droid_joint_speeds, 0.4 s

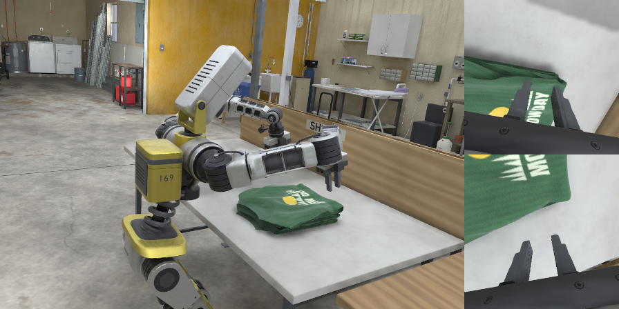R joints 112 31 -107 84 -83 76 -42, 554 -152 980, 27 2 -96, 96 5 27, 30. L joints 118 35 -115 89 -79 73 143, 540 179 981, 26 1 -96, 96 5 26, 31. Torso joints 346. Base. Camera -463 -1200 1465, 47 84 -27, 88 -46 8

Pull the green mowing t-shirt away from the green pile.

[0.08, 0.29, -0.01, 0.34, -0.01, 0.05, 0.05, 0.73, 0.12, 0.29, -0.03, 0.36, -0.04, 0.04, 0.07, 0.72, 0.000, 0.000, 0.000, 0.000]
